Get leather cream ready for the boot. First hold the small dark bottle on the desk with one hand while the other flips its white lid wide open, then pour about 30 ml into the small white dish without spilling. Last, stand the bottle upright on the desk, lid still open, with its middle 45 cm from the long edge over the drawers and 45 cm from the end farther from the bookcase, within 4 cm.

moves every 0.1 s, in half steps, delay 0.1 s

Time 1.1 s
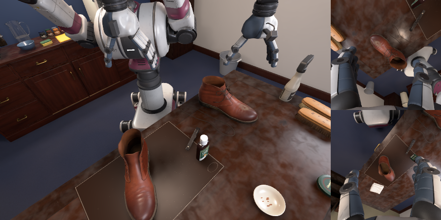C545 R469556367500600500600500491126t500425645i523574647m500574647r477574647e397501399 L569572383500600500400500509126t500576645i523426647m500426647r477426647e499488411

hold
Ri500503499r500503499
Ri500511495r500511495
Ri500520489r500520489
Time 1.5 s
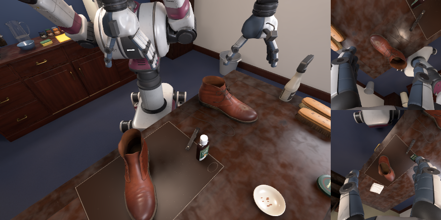C545 R469556367500600500600500491126t500425645i523577645m500574647r477577645e397501399 L569572383500600500400500509126t500576645i523426647m500426647r477426647e499488411

Ri500519489r500519489
Ri500516489r500516489
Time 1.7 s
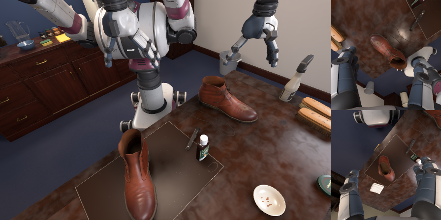C545 R469556367500600500600500491126t500425645i523591638m500574647r477591638e397501399 L569572383500600500400500509126t500576645i523426647m500426647r477426647e499488411

Ri500511491r500511491
Ri500507494r500507494
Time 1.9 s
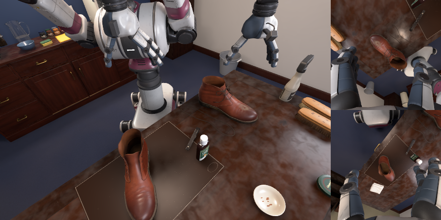C545 R469556367500600500600500491126t500424645i523597634m500574647r477597634e397501399 L569572383500600500400500509126t500576645i523426647m500426647r477426647e499488411

hold
Rt500501500m500499500 Lt500499500i500501500m500501500r500501500
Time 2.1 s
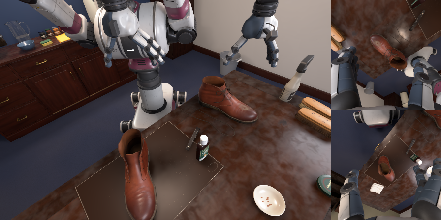C545 R469556367500600500600500491126t500424645i523602630m500574647r477602630e397501399 L569572383500600500400500509126t500576645i523426647m500426647r477426647e499488410

R505504498498496499500t500509500m500491500 L495506496498504504500t500491500i500509500m500509500r500509500
R511510494493492495500t500512500m500488500 L486518488497510512500t500488500i500512500m500512500r500512500e513502490
R522518488489484491500t500511500m500489500 L472534478495520522500t500489500i500511500m500511500r500511500e520510472
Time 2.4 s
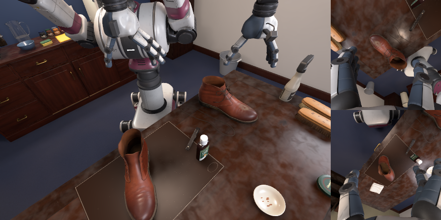C545 R470556367501600499600499493120t500430646i523602629m500567647r477602629e397501399 L568573383498600499401498511121t500570646i523432647m500432647r477432647e500488410

R532528481484476487500t500509499m500490499 L460550466493528532500t500492500i500511500m500511500r500511500e529520451
R540536477480470485500t500507499m500489499 L452560459488534538500t500493500i500511500m500511500r500511500e538528440
